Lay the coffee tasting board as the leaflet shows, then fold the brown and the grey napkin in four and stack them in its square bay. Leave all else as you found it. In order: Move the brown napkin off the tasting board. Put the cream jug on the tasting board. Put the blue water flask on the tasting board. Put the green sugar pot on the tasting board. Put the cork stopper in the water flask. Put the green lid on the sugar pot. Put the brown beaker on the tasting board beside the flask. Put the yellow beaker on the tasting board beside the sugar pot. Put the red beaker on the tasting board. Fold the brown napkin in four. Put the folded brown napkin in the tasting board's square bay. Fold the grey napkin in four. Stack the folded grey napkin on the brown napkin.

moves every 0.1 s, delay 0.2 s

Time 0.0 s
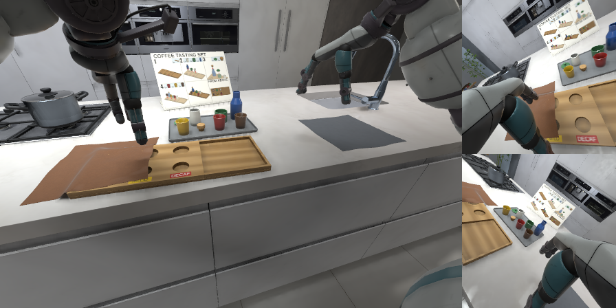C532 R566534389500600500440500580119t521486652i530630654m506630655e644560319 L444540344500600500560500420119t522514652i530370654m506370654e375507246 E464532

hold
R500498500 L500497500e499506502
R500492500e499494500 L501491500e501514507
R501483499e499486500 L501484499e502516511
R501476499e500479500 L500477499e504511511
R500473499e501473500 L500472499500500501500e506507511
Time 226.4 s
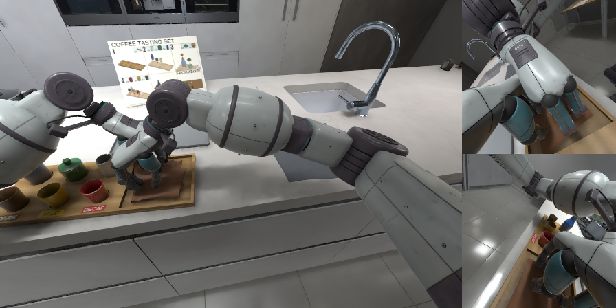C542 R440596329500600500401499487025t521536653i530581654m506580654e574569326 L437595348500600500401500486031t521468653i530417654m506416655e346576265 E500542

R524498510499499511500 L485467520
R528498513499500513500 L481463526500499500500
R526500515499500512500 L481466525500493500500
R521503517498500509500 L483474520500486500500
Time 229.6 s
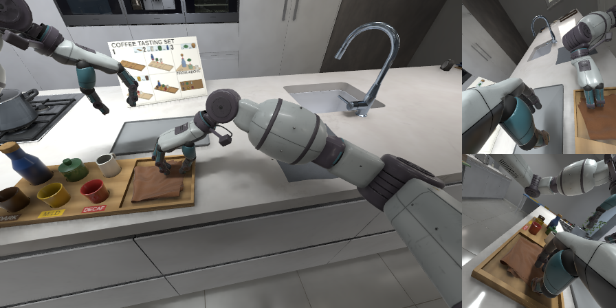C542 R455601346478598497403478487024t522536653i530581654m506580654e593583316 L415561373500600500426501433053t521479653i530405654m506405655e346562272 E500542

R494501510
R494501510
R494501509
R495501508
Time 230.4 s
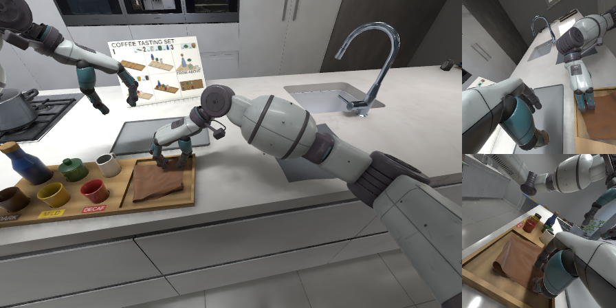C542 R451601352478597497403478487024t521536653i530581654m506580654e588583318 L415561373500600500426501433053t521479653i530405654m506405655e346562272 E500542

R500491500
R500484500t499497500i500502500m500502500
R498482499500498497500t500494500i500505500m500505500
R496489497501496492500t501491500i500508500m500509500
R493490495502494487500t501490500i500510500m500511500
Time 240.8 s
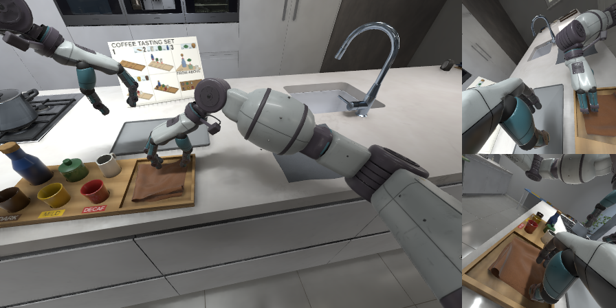C542 R452595350485599498402485487053t521521653i530595654m506595654e586578320 L415561373500600501426501433053t521479653i530405654m506405655e340543265 E500542

R515482504500506500500 L518495500500495500500
R532492507499509499500e530492493 L533500501500494500500
R545496511499511499500e541493487 L547506501500493500500e511499519
R554499513499512499500 L555512501500492500500e515500525
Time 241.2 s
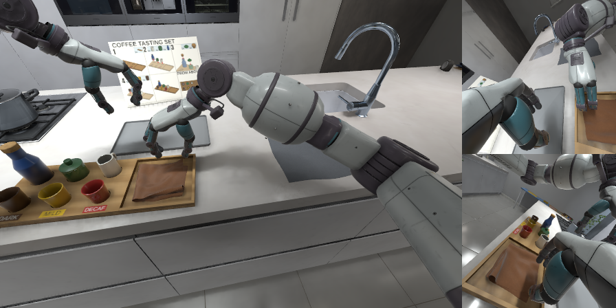C542 R458587351485599499401485494054t521521653i530595654m506596654e592573320 L422560373501600501430501428053t521479653i530405654m506405655e341543268 E500542

R555501513499512499500 L556513501500492500500e517501527
R554503512499513498500 L555516500500492500500e519503528
R553503513499514498500 L554515501500491500500e521502530
R554502513499514498500 L554515501500491500500
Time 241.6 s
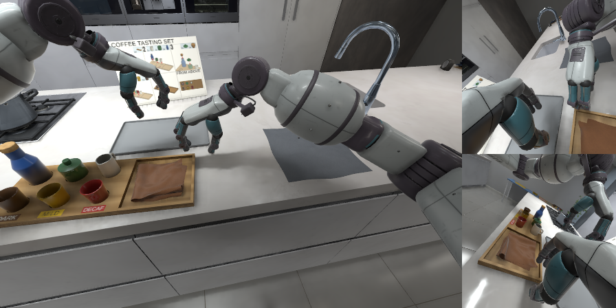C542 R480587356487599500402487512054t521521653i530595654m506596654e610572312 L444565374500600500439500421053t521479653i530405654m506405655e347544279 E500542

R555504512499514498500 L555516500500491500500
R555502513499514498500 L555515501501491500500
R554503513499514498500e536492472 L555515501501491500500e532504533
R554503513499514498500e534490471 L555516501500491500500e536503535
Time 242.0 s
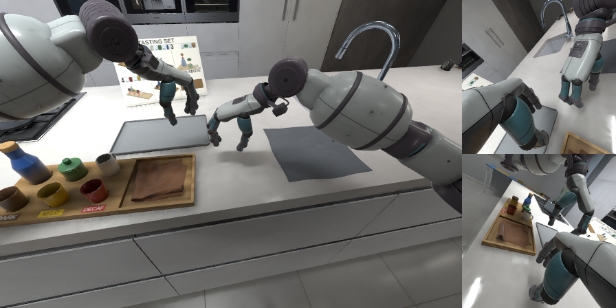C542 R502587362489599501406489532054t521521653i530595654m506596654e626570301 L467571374500600500450500413053t521479653i530405654m506405655e358545292 E500542

R554503513499514498500e532491471 L555515501501491500500e539503534
R555503512499514498500e529493471 L555516501500491500500e542505534
R555503513500514498500e527492471 L555515501501491500500e544505533
R554502513500514498500e525491472 L555515501501490500500e548505532
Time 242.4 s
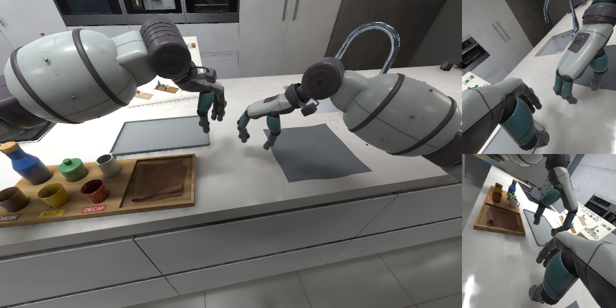C542 R524589367491600501414492550054t521521653i530595654m506596654e639567290 L489578375500600500462500408053t521479653i530405654m506405655e374547306 E500542

R554503513499514498500e523491473 L555515501501490500500e550505529
R554503513499514498500 L554516501500491500500e552505527
R555503513500514498500 L554515502500491501500e554505525
R554503512500514498500 L555516501500491501500e557505523
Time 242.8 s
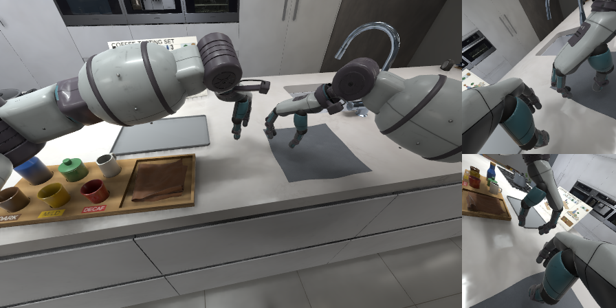C542 R546590373494600502425494566054t521521653i530595654m506596654e649564279 L511584376500600500475500403053t521479653i530405654m506405655e394549319 E500542

R555502512499515498500 L555515501501492500500e556505519
R554503513499515498500 L552518501501492500500e554507515
R554503513499514498500 L547521501501492500500e550509511
R553503513500513498500 L534522501501494500500
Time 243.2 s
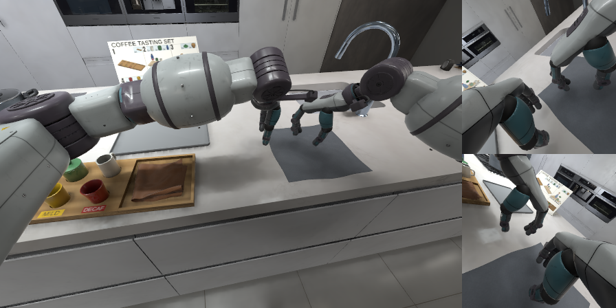C542 R566591377496600502438496579054t521521653i530595654m506596654e654561271 L531590376500600499486499401053t521479653i530405654m506405655e411550325 E500542

R554503513500513498500 L520520501501496500500
R551507512500513498500 L508513500
R546510511500512498500
R533514507500509498500
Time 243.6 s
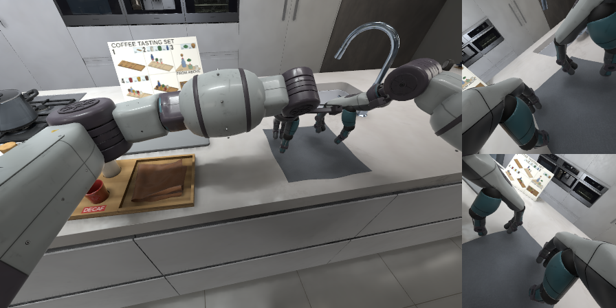C542 R588593383498600501454498589054t521521653i530595654m506596654e658559264 L543598376499600500494500400054t521479653i530405654m506405655e427555328 E500542

R520515504500506499500
R507511502500503499500
hold
R499500500
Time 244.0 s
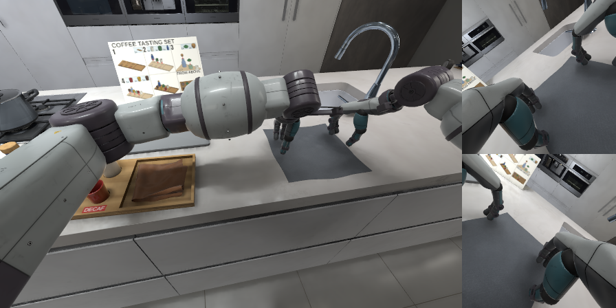C542 R600598386500600501465499594054t521521653i530595654m506596654e660559260 L544599376500600500494500400054t521479653i530405654m506405655e428555329 E500542

hold
R500501500t500502500i500499500m500499500 L500502500t500498500i500501500m500502500
R499507502t500503500 L500509502500499500500i500502500
R498514503500499500500t501507500i500496500m500498500 L499518504
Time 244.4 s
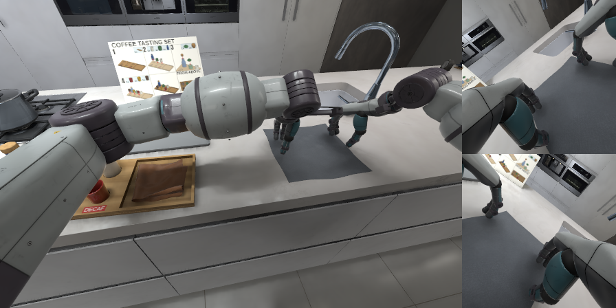C542 R600599386500600501465499594054t521521653i530595654m506595654e660559260 L544599376500600500493500400053t521479653i530405654m506405655e428556329 E500542

R498518503t500501500i500500501m500501500 L499522504500499500500
R499516503500499500500i500499500m500499500 L499521504500499500500
R499512501500499500500i500501500 L499514502
R500509500 L499511501
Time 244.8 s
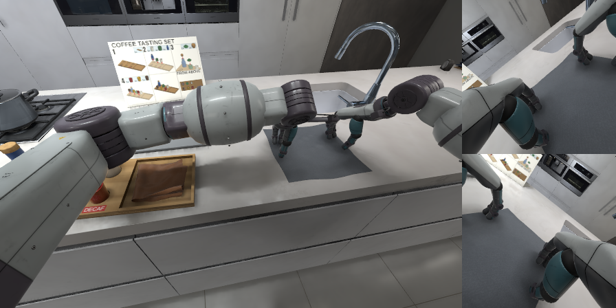C542 R600604387500600501464499593049t521524653i530592655m506595654e660561261 L544605378500600500495500400050t521478653i530407654m506407654e428560328 E500542

R500508501 L500509501500500500500
R500507502t501497501 L500507502499500500500
R500506501499500500500t501497501
Rt501497500 L500506501
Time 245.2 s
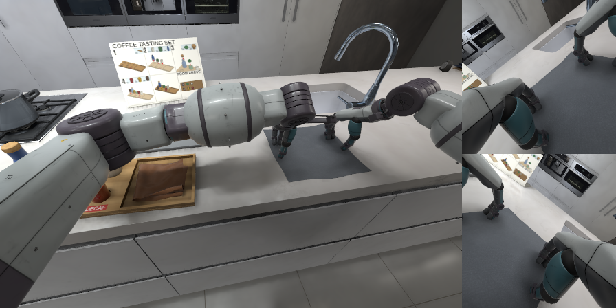C542 R600605388500600501464499593048t521525653i529593654m506594654e660562262 L544605378500600500495500400050t521477653i530407654m506407654e428560329 E500542

R501506501t501497500 L500505501
Rt501496500i501501500 L500505501499500501500i500499501m500498501
R501506501499500500500
Lm499498501
Rt501496501
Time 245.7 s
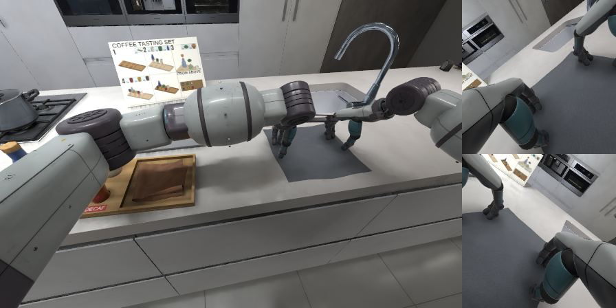C542 R600604388500600501464499593049t521524653i530592654m506594654e660562262 L544605378500600499495499400050t521478653i530408654m506407654e429560328 E500542

R500505500 Li501498500
Rt500499501i500500501m500499501 Lt500498500i500502500m500501500
Rt500504500i500496500m500496500 Lt500495500i500505500m500505500
R501506501m500495500
Rt500505500i500495500m500495500 L500505500500500500500t500495500i500506500m500505500
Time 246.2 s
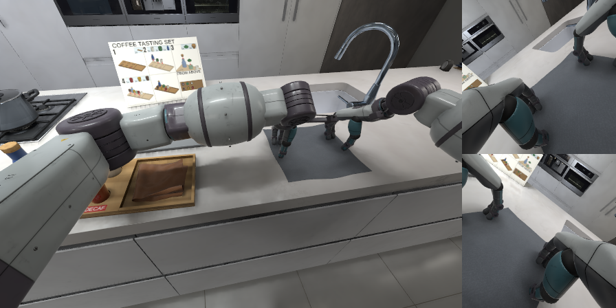C542 R599604388500600500464500593049t521523654i530592655m506592655e659562262 L544605378500600499495499400047t521476653i530409655m505408654e428560328 E500542

Rt500506500m500495500 Lt500495500i500506500m500505500
Ri500495500m500495500 Li500507500m500505500
R501506500t500506500i500494500m500495500 L500505502t500496500i500506500m500505500
Rt500506500i500494500m500495500 Lt500495500i500507500m500505500
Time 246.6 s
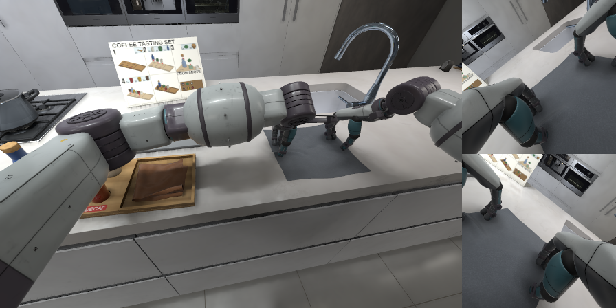C542 R600604388500600500464500593042t521526654i530590655m506587654e659562262 L544605378500600500495500400037t521472653i530414655m505414654e428560328 E500542

Rt500507499i500494499m500495500 Lt500495500i500508499m500505500
Rt500507499i500493499m500495500 Lt500495500i500508499m500505500
R501506500i500493499m500495500 Lt500495500i500508499m500505500
Ri500496500m500495500 Lt500495500i500505500m500505500
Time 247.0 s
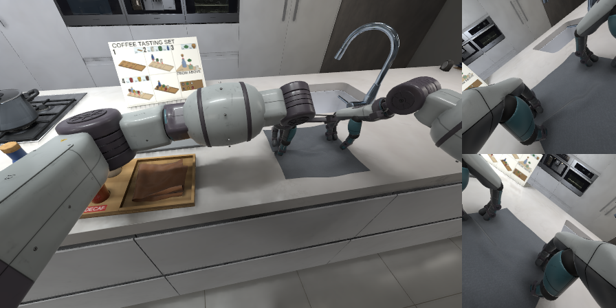C542 R600604388500600500464500593033t521529654i530585655m506580654e660562262 L544605379500600500495500400026t521467654i530420655m505420654e428560328 E500542

R500505502t500506500i500496500m500495500 Lt500495500i500505500m500505500
Ri500496500m500495500 Lt500494500i500505500m500505500
R500506501499500500500t500506500i500496500m500495500 Lt500493500i500506500m500505500
Rt500508499i500496500m500495500 L500506502500500500500t500493499i500506500m500505500
